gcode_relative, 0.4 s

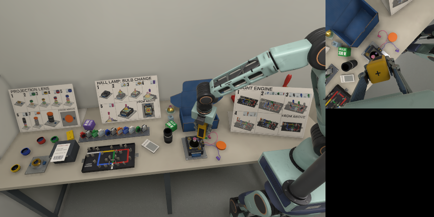R 260 391 207, 17 -11 -98, -56 -83 -1, 42. Base. Camera -296 610 896, 73 -3 -68, -10 -99 -5

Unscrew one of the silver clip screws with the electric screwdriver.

G91 G1 X-0.2 Y0.2 Z-0.5 A0.0 B0.0 C0.0 S32.9
